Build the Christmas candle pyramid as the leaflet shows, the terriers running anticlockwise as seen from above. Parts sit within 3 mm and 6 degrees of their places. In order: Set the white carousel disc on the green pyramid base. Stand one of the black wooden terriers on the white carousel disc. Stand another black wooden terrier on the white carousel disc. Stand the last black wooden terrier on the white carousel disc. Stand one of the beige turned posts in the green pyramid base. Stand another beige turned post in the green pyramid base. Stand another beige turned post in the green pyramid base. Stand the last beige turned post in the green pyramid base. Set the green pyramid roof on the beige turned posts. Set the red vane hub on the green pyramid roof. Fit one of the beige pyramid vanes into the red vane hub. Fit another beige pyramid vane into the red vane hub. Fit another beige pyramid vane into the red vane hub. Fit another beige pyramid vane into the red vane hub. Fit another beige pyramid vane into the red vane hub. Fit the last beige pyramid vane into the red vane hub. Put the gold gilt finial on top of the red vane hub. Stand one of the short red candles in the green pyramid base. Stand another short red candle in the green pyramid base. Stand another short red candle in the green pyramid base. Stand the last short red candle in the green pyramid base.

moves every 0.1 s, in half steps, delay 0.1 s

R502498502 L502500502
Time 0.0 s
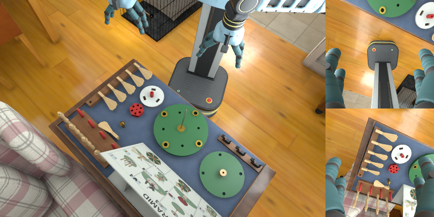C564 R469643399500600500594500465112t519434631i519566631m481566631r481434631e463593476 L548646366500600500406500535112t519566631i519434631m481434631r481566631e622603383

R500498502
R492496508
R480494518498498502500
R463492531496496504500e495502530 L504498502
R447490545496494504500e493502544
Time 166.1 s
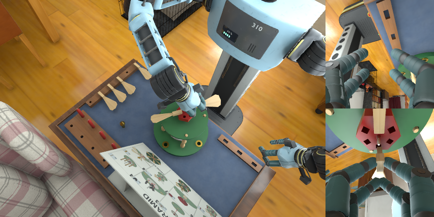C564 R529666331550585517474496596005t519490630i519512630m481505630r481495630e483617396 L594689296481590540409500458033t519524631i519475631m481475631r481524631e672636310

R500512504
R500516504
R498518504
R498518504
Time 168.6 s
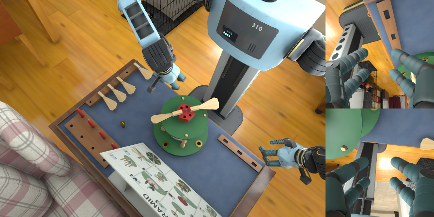C564 R507674362520594526417502556032t519476631i519524631m481524631r481476631e472617418 L594689296481590540409500458033t519524631i519475631m481475631r481524631e672636310

R422546578502420510500
R415546568506420510500
R407546558510420510500
R403546550512418510500
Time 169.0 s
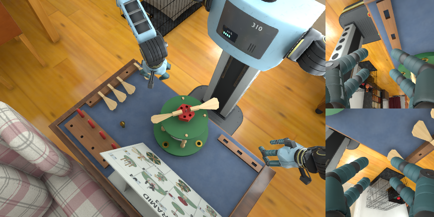C564 R493682375500595532401497510032t519476631i519524631m481524631r481476631e469620429 L594689296481590540409500458033t519524631i519475631m481475631r481524631e672636310

R397546544516420508500e497510528
R393546542518422508500
R389546542522426506500
R389548542522432506500
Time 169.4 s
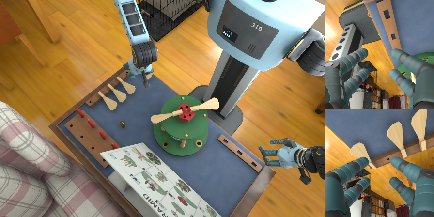C564 R474690382480591536407494463032t519476631i519524631m481524631r481476631e468623435 L594689296481590540409500458033t519524631i519475631m481475631r481524631e672636310

R393552540522440506500
R403558538520448506500
R427560531516462504500
R454560525510478504500
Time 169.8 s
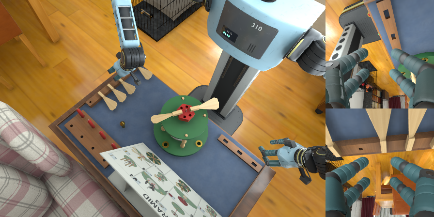C564 R455700389465586538426499433032t519476631i519524631m481524631r481476631e467626439 L594689296481590539409500458033t519524631i519475631m481475631r481524631e672636310

R478542516504490502500
hold
hold
hold
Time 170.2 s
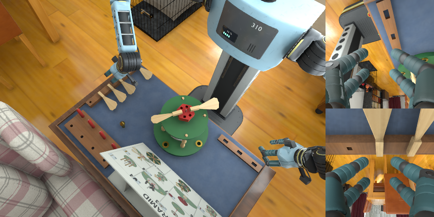C564 R451706391462584538430501428032t519476631i519524631m481524631r481476631e467629440 L594689296481590539409500458033t519524631i519475631m481475631r481524631e672636310

hold
hold
R500500500
R502500498
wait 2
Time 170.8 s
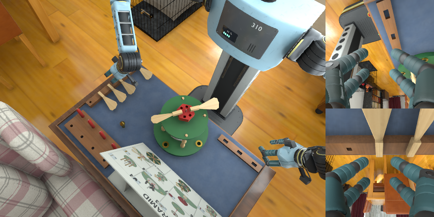C564 R451706391462584538430501428032t519476631i519524631m481524631r481476631e467629440 L594689296482590539409500458033t519524631i519475631m481475631r481524631e672636310

hold
R498516506t500504500i500495500m500495500r500505500
R496530508
R494534508t500504500i500495500r500505500
R496528506t500504500i500495500m500495500r500505500
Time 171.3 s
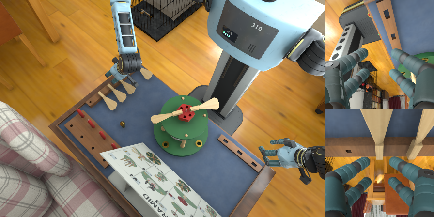C564 R450709391462584538430501428026t519479631i519521631m481521631r481479631e467630439 L594689296481590539409500458033t519524631i519475631m481475631r481524631e672636310

R498516506t500504500i500495500r500505500
Rt500504500i500495500m500496500r500505500
R500502502500500500500t500504500i500495500m500496500r500505500
R500500502t500504500i500495500m500496500r500505500
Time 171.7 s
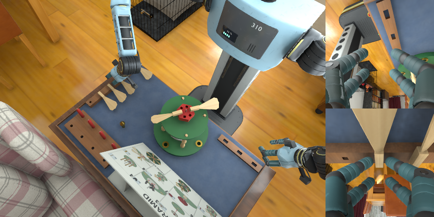C564 R450712392462584538430500428016t519484631i519516631m481516631r481485631e467631439 L594689296481590539409500458033t519524631i519475631m481475631r481524631e672636310

Rt500504500i500495500m500496500r500505500
Rt500504500i500495500m500496500r500505500
Rt500499500i500499499m500496500r500505500
Ri500499499m500496500r500505500
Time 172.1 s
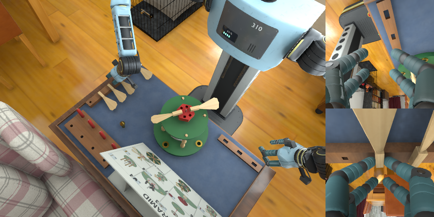C564 R450712391462584538430500428009t519487631i519513632m481512631r481490631e467631439 L594689296481590540409500458033t519524631i519475631m481475631r481524631e672636310

Rm500495500r500504500
hold
Rm500499500r500501500
Rt500510497i500485494m500486493r500515493
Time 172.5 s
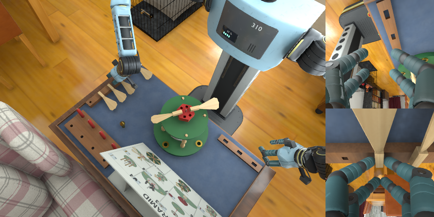C564 R450712392462584538430500428011t519486631i519514631m481508631r481494632e467631439 L594689296481590540409500458033t519524631i519475631m481475631r481524631e672636310

Rt500518491i500472484m500474483r500527482
Rt500520490i500470482m500470480r500530479
Rt500514493i500478488m500478487r500522486
Rt500509496i500484493m500485492r500515491
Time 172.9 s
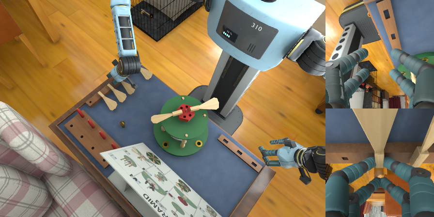C564 R450713392462584538430501428006t519489630i519511630m481506630r481496631e467631439 L594689296482590540409500458033t519524631i519475631m481475631r481524631e672636310

R502494502
R502488502r500516491
R502480502
R502472500
R504460498496504502500
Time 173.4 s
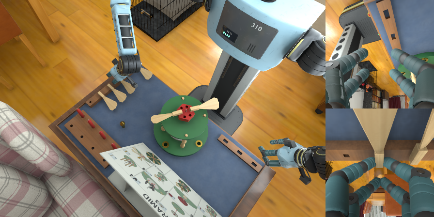C564 R450711392462584538431501428006t519488630i519511631m481506630r481496631e467631440 L594689296482590540409500458033t519524631i519475631m481475631r481524631e672636310

R512450492492512502500t500510496i500482491m500483491r500518490
R529448473478530504500t500513494i500478489m500479488r500521487e502476498
R547452457466546505500t500512495i500480490m500481489r500520488e502478490
R559460445458558505500t500513494i500479489m500479488r500521487e500490492
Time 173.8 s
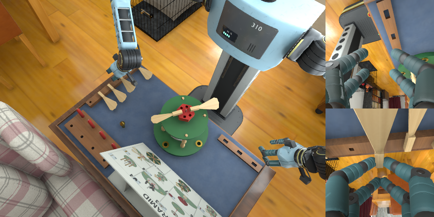C564 R453702389464587535423494436006t519488630i519511630m481506630r481496630e467628441 L594689296482590539409500458033t519524631i519475631m481475631r481524631e672636310

R561466445456564503500t500515492i500475486m500476485r500524484e500496492
R559470447456568501500t500517491i500472483m500473482r500527481e500498492
R555472451458570497500t500519490i500469480m500470479r500530478e500496494
R553474453460570495500t500521488i500466477m500468476r500532475
